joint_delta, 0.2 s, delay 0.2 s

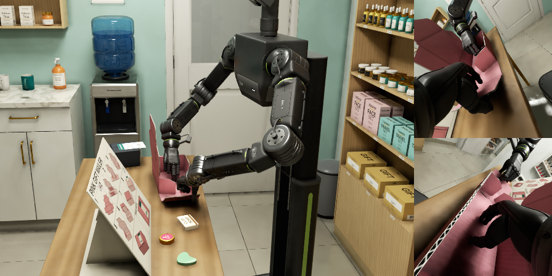R joints 18 45 -55 102 65 -45 -49, 376 -118 15, 8 0 -100, 14 99 1, 37, tips 12 14 104, 20 66 105, 5 61 104, -8 35 51, -18 34 46. L joints 32 50 -73 99 93 -34 -62, 376 111 35, 2 -17 -98, -12 98 -18, 16, tips 14 -19 91, 14 -59 91, 5 -36 62, -8 -34 56, -18 -33 50. Torso joints 888. Base. Camera 802 1561 768, -30 -90 -32, -95 31 1

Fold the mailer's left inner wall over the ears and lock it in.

R497493496479510511478485t501507500i500496500m500500500r500500499l501500501 L529496488536439485594499t500500499i500500499m501499500r500499500l500500500 T499 B500500500
